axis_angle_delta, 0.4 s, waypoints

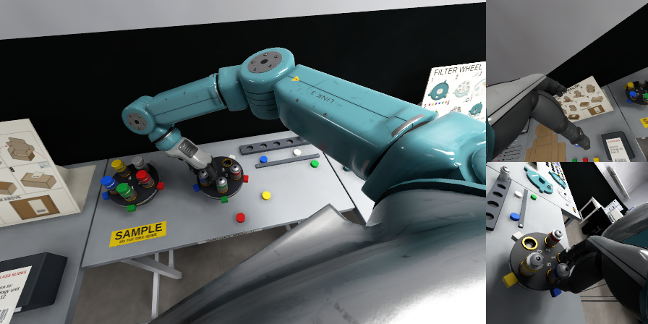R 421 -93 119, 0 0 -100, -83 -55 0, 28, tips 15 25 124, 24 68 126, 6 67 126. L 446 351 528, 0 0 -100, -100 0 0, 96, tips 15 12 123, 21 -106 124, 4 -106 125. Base. Head -31 54. Camera 104 -37 590, 51 -31 -81, -52 -85 0

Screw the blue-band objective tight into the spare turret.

right position: 0.1 -0.1 0.0; rotation: -0.01 -0.01 -1.00 48.7; gripper: 1.1; thumb: 0.1 1.4 -0.4; index: -0.1 -0.8 -0.2; middle: 0.0 -0.7 -0.3
left position: 0.0 -0.1 0.0
base: 0.0 0.0 0.0
head: 0.2 0.0
